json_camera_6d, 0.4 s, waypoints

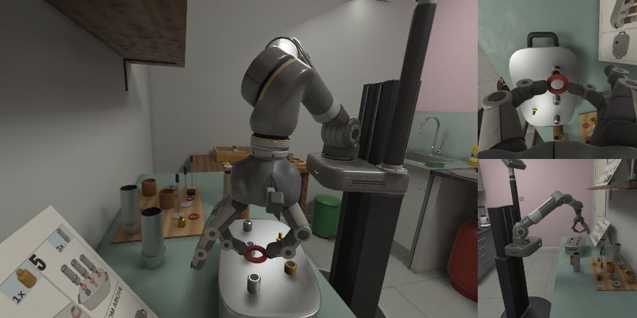R 30 163 385, -9 97 24, -99 -10 2, 33, tips 0 -29 158, 30 94 176, 0 27 160, -30 94 176. Base. Camera 419, 4 -97 -24
{"arm": {"position": [0.030, 0.163, 0.385], "rotation": [-0.043, 0.237, -0.970, -0.995, -0.099, 0.020], "gripper": 0.033, "thumb": [0.000, -0.029, 0.158], "index": [0.030, 0.094, 0.176], "middle": [0.000, 0.027, 0.160], "ring": [-0.030, 0.094, 0.176]}, "base": [0.000, 0.000, 0.000]}

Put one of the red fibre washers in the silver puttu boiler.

{"arm": {"position": [0.029, 0.176, 0.388], "rotation": [-0.045, 0.234, -0.971, -0.995, -0.099, 0.022], "gripper": 0.018, "thumb": [0.000, -0.023, 0.156], "index": [0.030, 0.095, 0.176], "middle": [0.000, 0.019, 0.158], "ring": [-0.030, 0.094, 0.176]}, "base": [0.000, 0.000, 0.000]}
